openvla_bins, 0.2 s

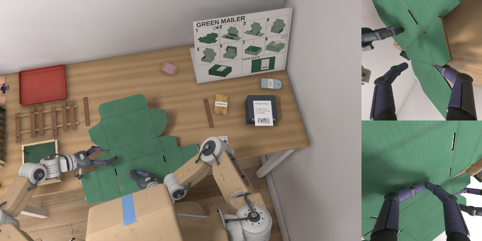R -178 214 1433, -48 -30 82, -85 -7 -53, 2, tips 0 -4 139, 0 15 148. L -286 133 1391, 81 -16 57, -58 -42 70, 59, tips 0 37 146, 0 -38 147. Base. Camera 1438, 0 -35 -94

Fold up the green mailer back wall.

127 128 128 128 128 128 40 128 124 129 128 128 128 101 131 121 134 124 135 118 128 128 128 128 128 128 128 128 128
